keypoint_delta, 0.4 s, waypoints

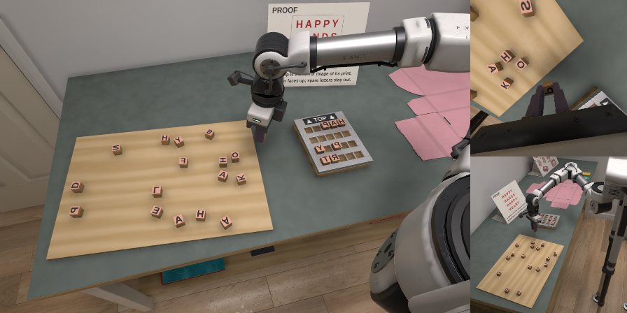R 65 528 431, -1 100 0, 38 1 92, 19. Base. Camera 612, 0 83 56, 100 0 0

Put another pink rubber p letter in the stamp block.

R623501546518501516484500485
